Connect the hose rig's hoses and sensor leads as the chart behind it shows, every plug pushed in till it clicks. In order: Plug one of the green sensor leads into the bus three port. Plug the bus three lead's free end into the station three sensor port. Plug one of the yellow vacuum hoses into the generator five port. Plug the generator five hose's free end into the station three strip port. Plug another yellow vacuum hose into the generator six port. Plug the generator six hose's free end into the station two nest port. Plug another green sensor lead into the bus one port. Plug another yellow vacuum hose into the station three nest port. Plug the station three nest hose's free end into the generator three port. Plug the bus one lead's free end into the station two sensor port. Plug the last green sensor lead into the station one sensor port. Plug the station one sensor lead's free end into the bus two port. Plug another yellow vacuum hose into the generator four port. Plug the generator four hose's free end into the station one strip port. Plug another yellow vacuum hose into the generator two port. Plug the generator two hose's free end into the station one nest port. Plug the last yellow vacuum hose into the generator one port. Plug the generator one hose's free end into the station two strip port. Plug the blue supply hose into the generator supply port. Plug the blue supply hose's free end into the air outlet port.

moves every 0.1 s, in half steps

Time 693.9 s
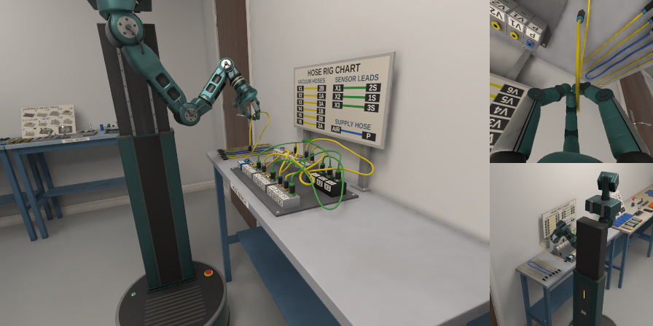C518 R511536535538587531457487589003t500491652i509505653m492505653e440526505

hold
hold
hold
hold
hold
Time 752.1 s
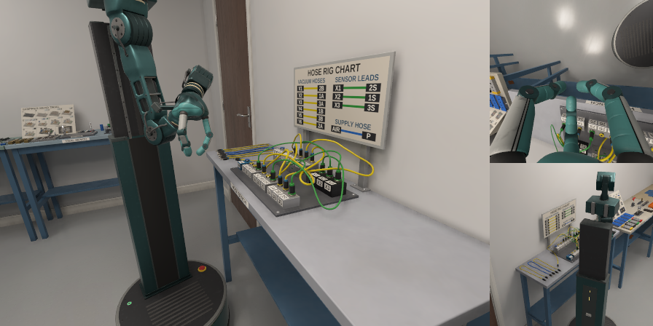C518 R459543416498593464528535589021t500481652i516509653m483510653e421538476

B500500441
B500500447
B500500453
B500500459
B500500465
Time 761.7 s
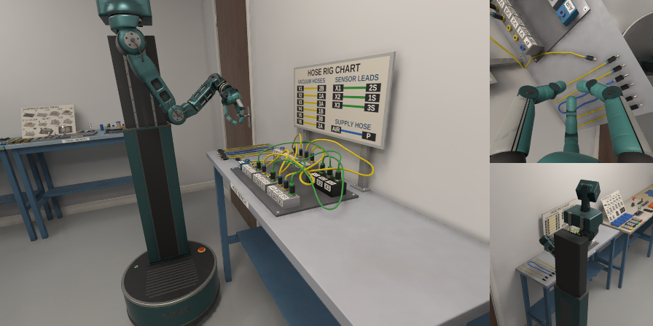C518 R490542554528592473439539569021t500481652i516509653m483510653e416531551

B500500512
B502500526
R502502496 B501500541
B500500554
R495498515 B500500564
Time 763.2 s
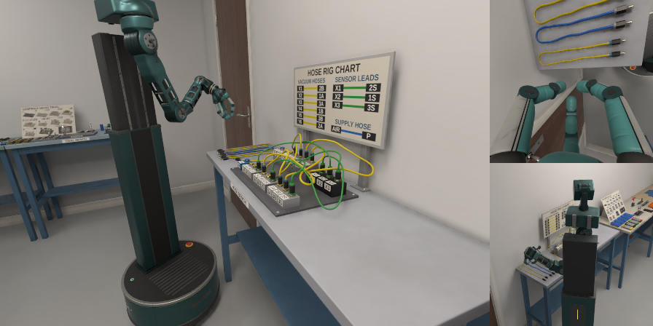C518 R475543609537592491412538529021t500481652i516509653m483510653e411531570

hold
hold
hold
R509500476500506504500 B500500500
R517500452502514511500
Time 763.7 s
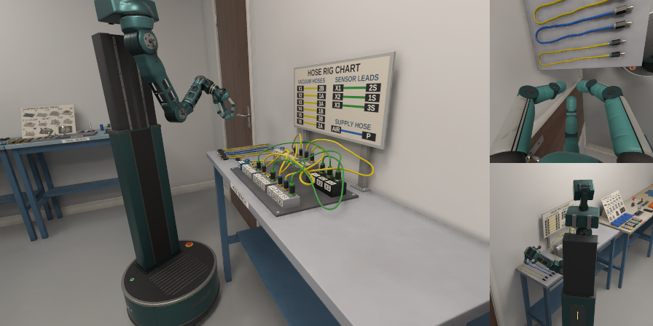C518 R476543607536593491412537530021t500481652i516509653m483510653e411531569

R520498438502518515500
R524498436503520517500
R524498433503524520500
R525500430503526520500
R527500419504524514500
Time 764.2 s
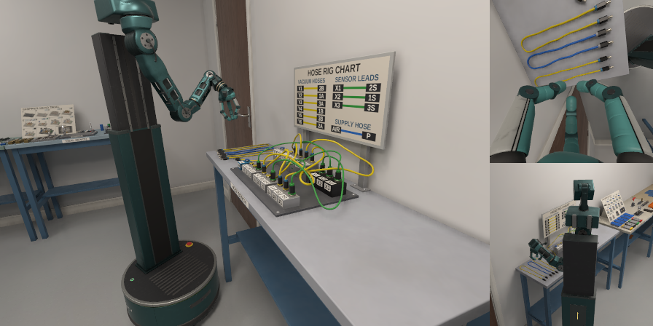C518 R481543589518598488415522548021t500481652i516509653m483510653e419530566

R530500408506524506500
R532500400504524502500
R530504401502524503500
R531510403501526506500
R531518405501528509500
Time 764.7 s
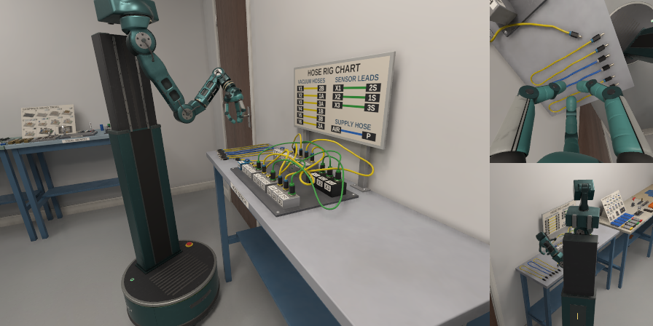C518 R489544564510599489427515567021t500481652i516509653m483510653e425531556

R531528410503528512500
R529538418507528515500
R525546430511528517500
R519550443512526519500
R515552455513524520500
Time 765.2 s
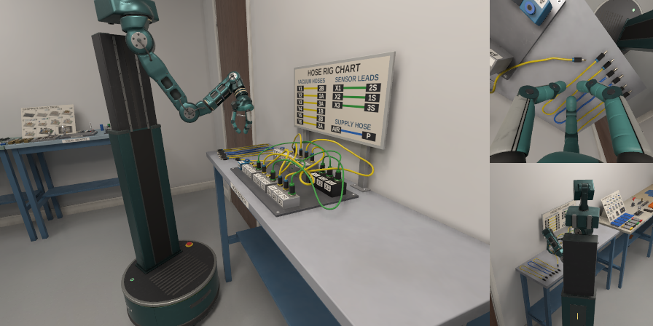C518 R495555543493600496446499584021t500481652i516509653m483510653e433528548

R514550463513524520500
R513546471512522523500
R510542478510522524500
R507534484507520526500
R505526490505518527500
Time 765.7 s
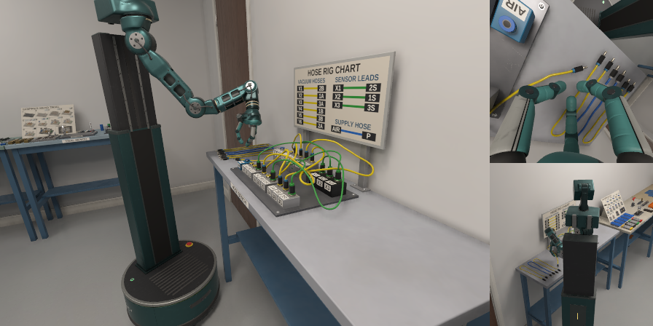C518 R498566537473596509465481592021t500481652i516509653m483510653e444522542

R506518494503518527500
R503512498501516525500
R502506499501514525500
R502506499499512522500
R503514498499510517500
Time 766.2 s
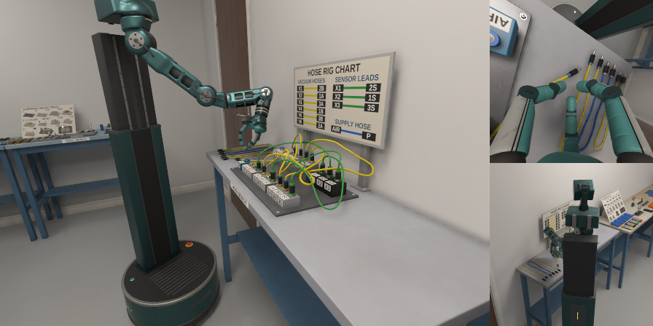C518 R498570536451585517486473595021t500481652i516509653m483510653e458510540

R502520499500506512500
R500514500500504504500
R498506501
hold
hold
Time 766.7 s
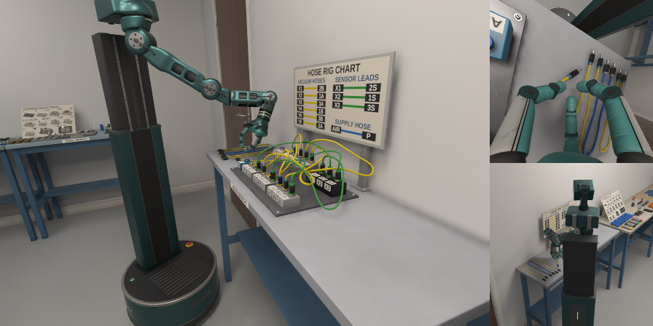C518 R498572536447583519491472596021t500481652i516509653m483510653e462504540

R489516502
R480532505
R472542508
R473542510
R478540507
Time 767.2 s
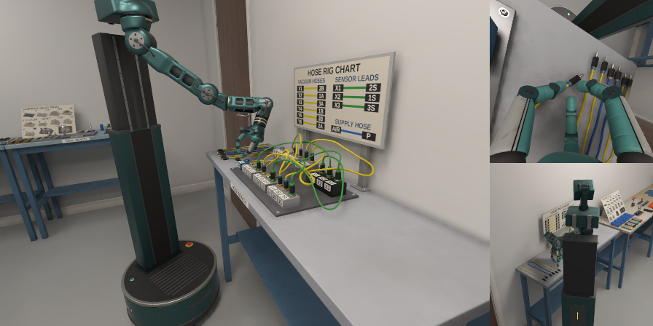C518 R493580537447583519491472596021t500481652i516509653m483510653e458510541

R486536504
R495530503
R501522502
R498520501t500502502i495497500m503498501
hold
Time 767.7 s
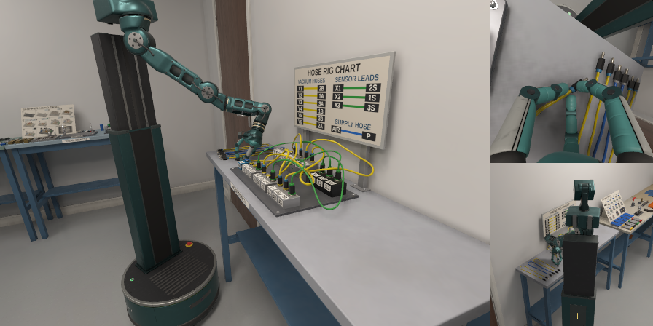C518 R491585538448583519491472596013t500487650i516509653m488507651e459508541

Rt500500503i499500500
Rt500501502m502499501
Rt500502499i490495495m505497497
Rt500502499i489494495m505497497
R495512503t500502499m505497497
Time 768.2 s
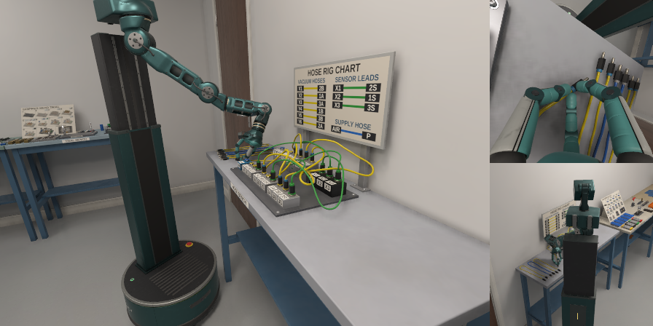C518 R491585538447583519491472596009t500490651i515509653m490506651e460508541

R497502502
R497492502
R498484501
R498474501
R498466501
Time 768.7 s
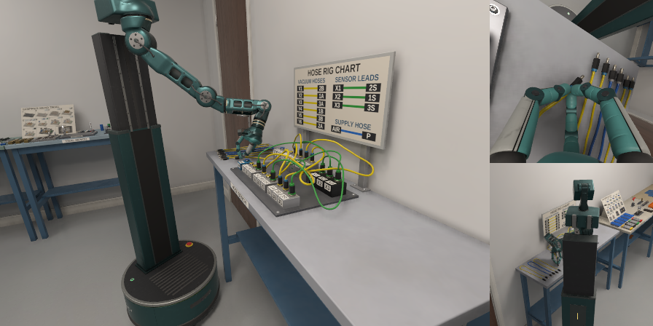C518 R491581538448583519491472596003t500490651i507504649m490506651e456512541

R497460499
R500456500i499499500
R500464500
R498482501
hold
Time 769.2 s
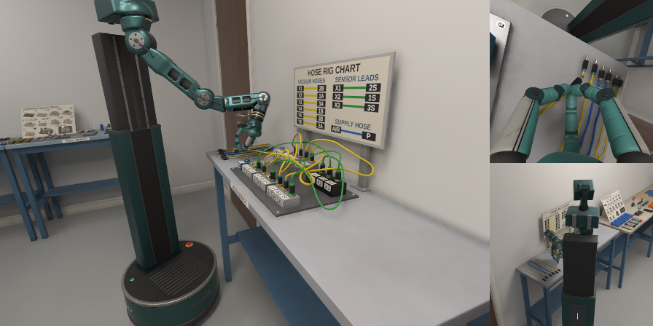C518 R491573538448583519491472596003t500489651i506504650m490506651e454514541

Rm506497497
hold
R502500499
hold
hold
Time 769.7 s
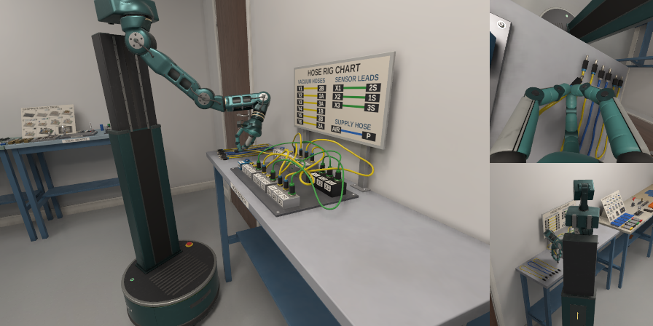C518 R491573538448583519491472596003t500489651i506504650m491505651e454514541

hold
R499498498500494493500
R499494498499490484500
R498488497498486478500
R498484497497484473500
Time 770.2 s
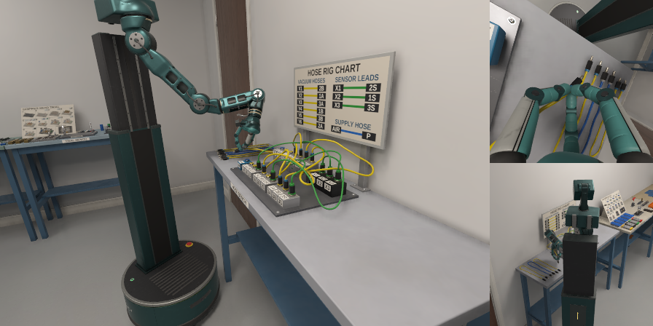C518 R491571537457589515480475595003t500489651i506504650m491505651e448519542

R497478492496482472500
R500470488494482471500
R500462486492482472500
R501456483489480471500
R502448480486482471500t500504498
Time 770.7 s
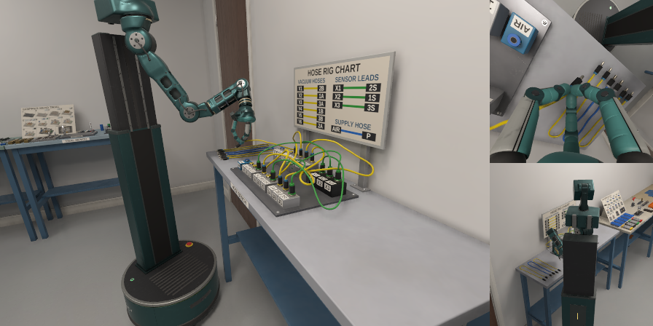C518 R492563534479598504460488591002t500489651i506504650m491505651e436528542

R501438476485486472500
R504422469483490473500
R506410461483496473500
R508412448491500475500
R508420434498502478500
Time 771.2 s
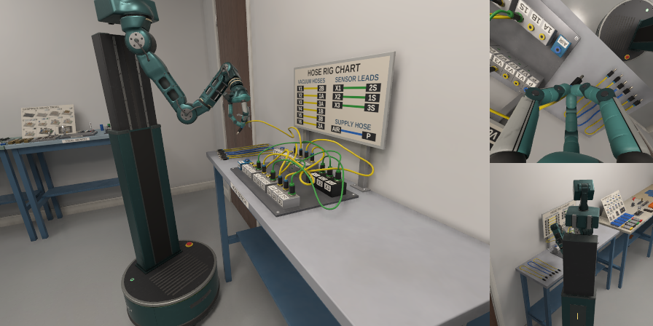C518 R494540522507599490454512588002t500490651i506504650m491505651e433529541

R508442415510504482500
R508462403517504485500
R507482401518500484500
R505494410513496480500
R502502421505492474500
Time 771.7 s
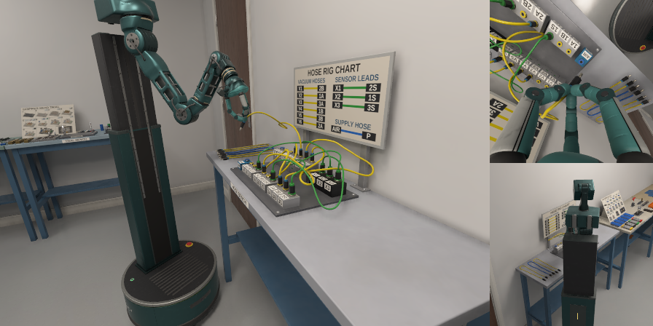C518 R496533500521598502456508589002t500490651i506504650m491505651e434528527

R500506432499490468500
R500516439495488465500
R501530441494488464500
R501550452494490464500
R499566468495490465500
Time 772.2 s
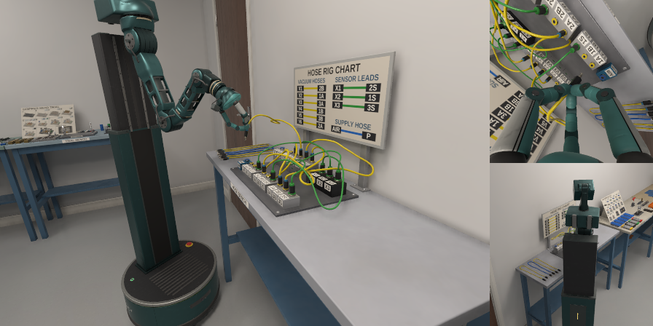C518 R498541483552585503452527583002t500490651i506504650m491505651e417534524

R499572484495490470500
R500572496495492473500
R504570502496496479500
R511566503499498487500
R522550505499498494500
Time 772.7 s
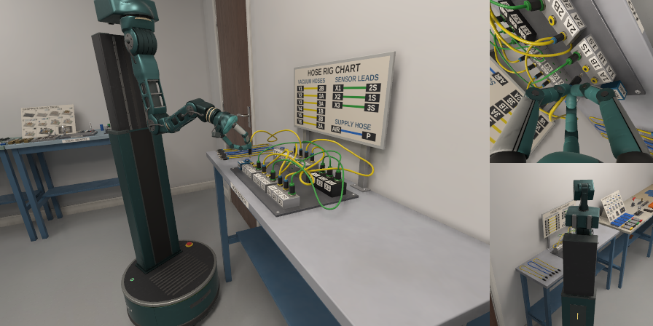C518 R499557482567575504453537580002t500490651i506504650m491505651e402538532

R528536506
R521518503
hold
hold
hold
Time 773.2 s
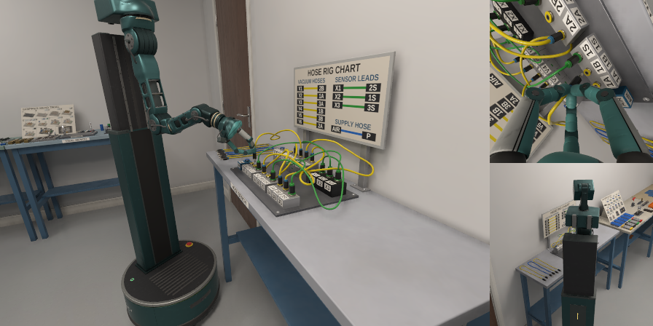C518 R503562483567574504453538580002t500490651i506504650m491505651e403538532

hold
hold
hold
hold
R500502500506502499500
R498504501510504496500
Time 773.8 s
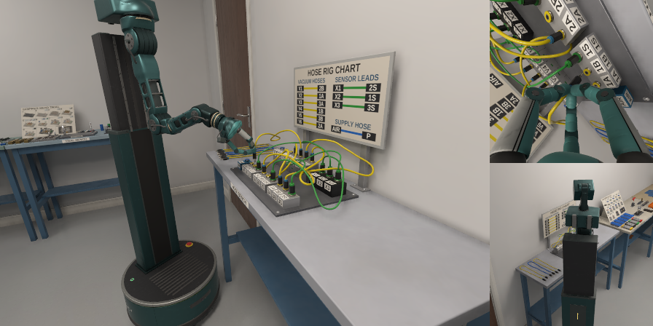C518 R503562483567574505454537581002t500490651i506504650m491505651e403538531

R498506501512506497500
R498506501512506497500
R499506498512504497500
R499506498511504498500
R499502498506504499500
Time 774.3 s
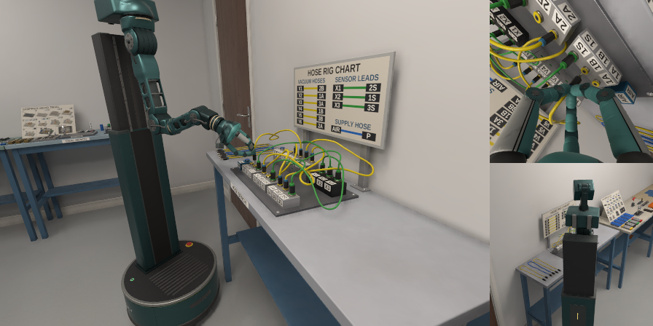C518 R503563483570571510458529586002t500490651i506504650m491505651e403538531

R500500500
hold
hold
hold
R500504500503498501500
R502508499503496501500
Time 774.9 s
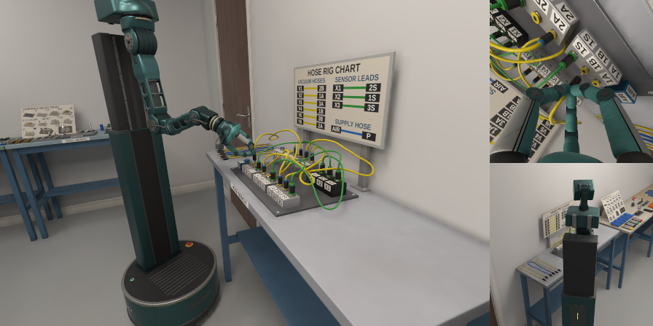C518 R503564483570571510459528587002t500490651i506504650m491505651e403538531

R502508499
R500506500
R500508500
R500510500
R498510501
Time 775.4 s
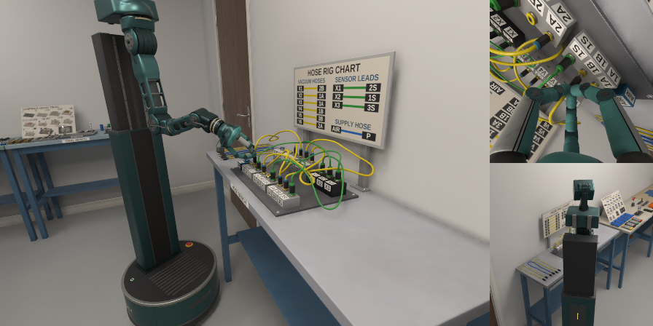C518 R503566483570571512458528586002t500490651i506504650m491505651e403538531

R498512501
R498516501
R500518500
R500520500
R500518500
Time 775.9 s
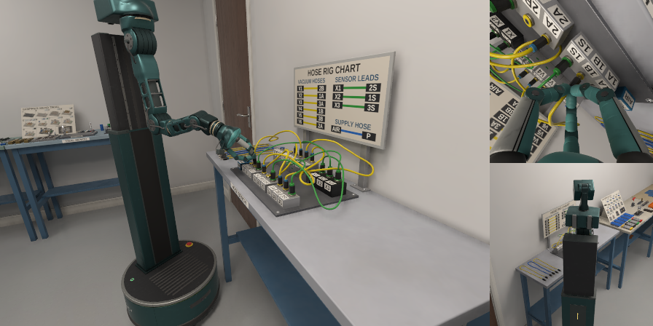C518 R503568483570570511458528586002t500490651i506503649m491505651e403538531

hold
R499514503
hold
hold
hold
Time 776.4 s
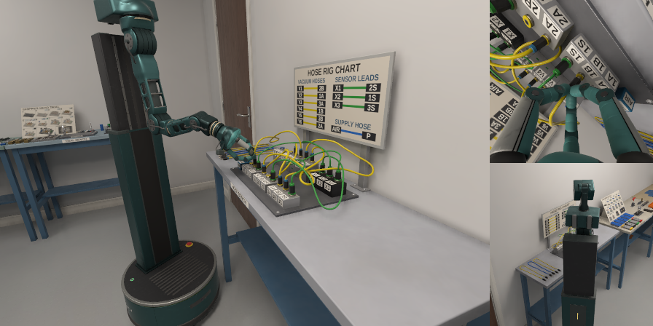C518 R503568483571570511458528586001t500490651i505503649m491505651e403538531

hold
hold
hold
R501506502
R501498502501500506500t500503499
R504496502499500517500t500501500i501501501m503498499
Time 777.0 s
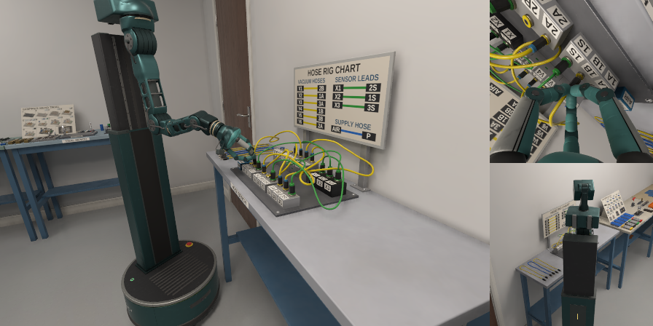C518 R503568483569571512458527586002t500490651i506503649m491505651e403538531

R504496502496502528500t500498500i505503502m499501500
R506494501495502534500t500496501i507504503m496502501
R506494501496502535500t500495501m496502501
R510494501495502534500
R510494501495502534500t500499500
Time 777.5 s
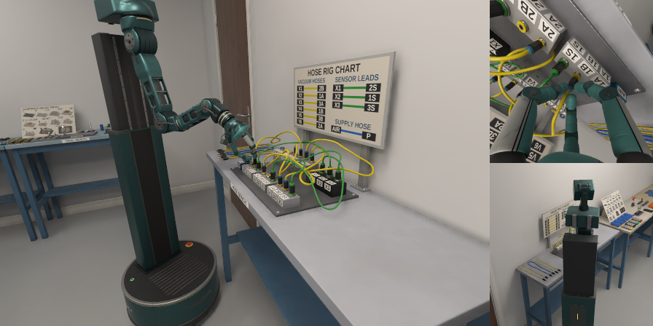C518 R503567483547588507453518586013t500485652i513507652m487507652e413536527

R510492501495502534500
R510492501496502535500
R513494501496502535500
R510494501495502534500t500502500i498499500m502499500
R508496502495502534500t500503499i496497498m504498498
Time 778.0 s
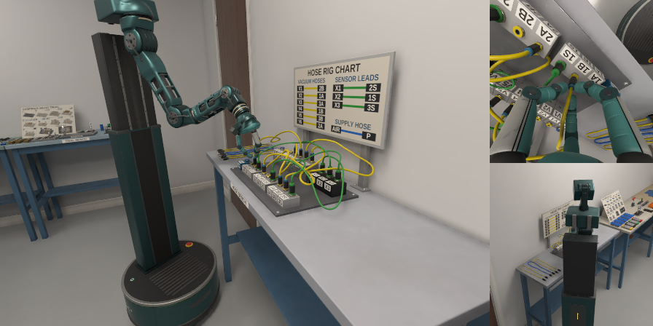C518 R505565483517599503451506587013t500485652i513507653m487507652e429529522

R506496501496502531500t500514493i482490489m518490489
R503498501497502521500t500503500i498499500m502499500
Rt500509496i488493493m512493493
R500502500t500521487i474485479m526485479
R498504501t500528481i468481470m533481470
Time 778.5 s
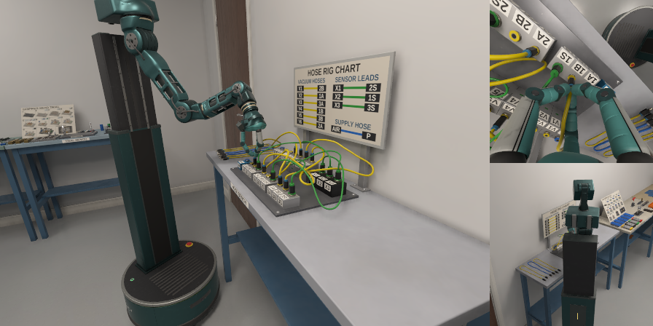C518 R506565483501600501451500587002t500490651i507504650m492505651e437525521

R498506501t500525483i471483474m530483474
R498510501t500523485i473484477m528484477
R500516500t500522486i474485479m527485478
R498522501t500521487i475485480m526485480
R497528499
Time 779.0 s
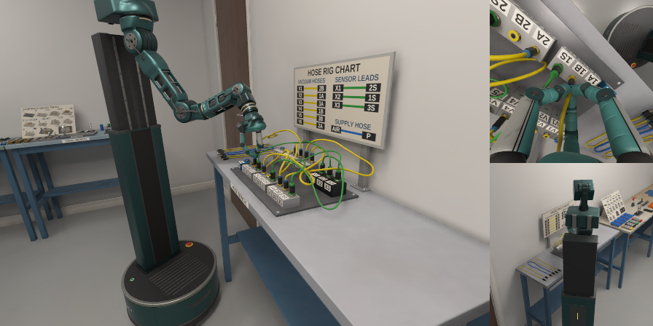C518 R506566483502600500451501587001t500490651i507504650m492505650e437525522

R496534500
R496536500
R498530501
R495530503m526485479
Rt500522486i474485479m527485478
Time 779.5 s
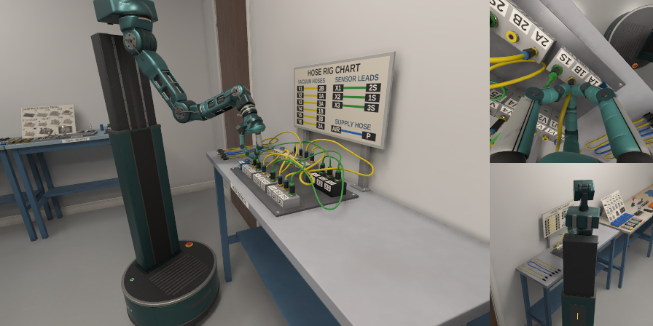C518 R505568483503600500451502587001t500490651i507504649m492505650e436526522

R494530501
Rm527484478
Rt500523485i473484477m528484476
Rt500524485i472484477m529483476
R495530503
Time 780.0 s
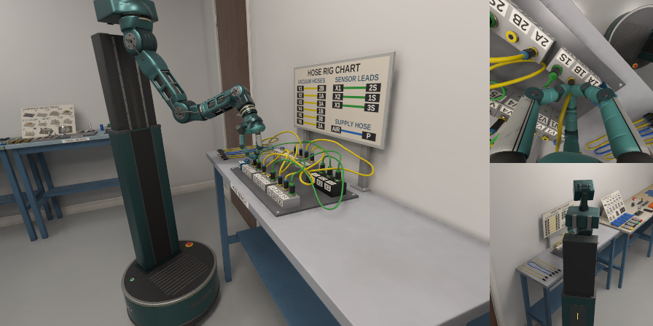C518 R505568483503600500451502587001t500490650i507504649m492504650e436526522

Rt500525484i471483476m530483475
hold
R497522502
R501506502
R503498501t500523486i474485478m528484477
